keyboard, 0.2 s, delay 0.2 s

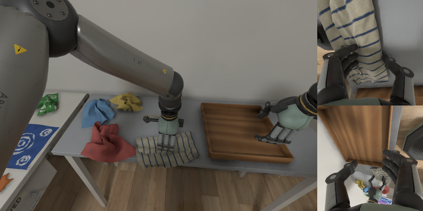R 348 388 341, -13 92 36, -14 34 -93, 60, tips 0 -40 145, 23 38 147, 0 38 146, -23 38 147. L 38 532 395, 1 100 2, 21 -2 98, 57, tips 0 38 145, 23 -37 146, 0 -37 146, -23 -37 146. Base. Camera 551, 0 65 76, 100 0 0

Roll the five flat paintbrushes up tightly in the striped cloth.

L> d2 s2 e3 z2
